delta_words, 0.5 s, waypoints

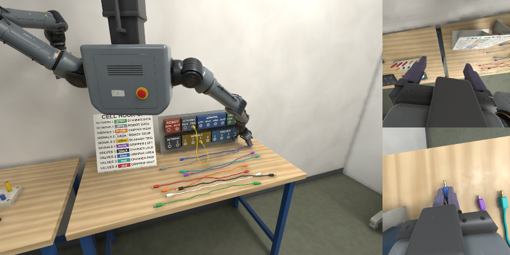R 446 683 1339, 49 85 20, 39 0 -92, 13. L -681 142 1105, 2 99 10, 100 -2 0, 94. Base. Camera 714, 0 38 93, 100 0 0

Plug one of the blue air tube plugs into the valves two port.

R left 59 up 31 near 31 ccw 28 close 13 L right 0
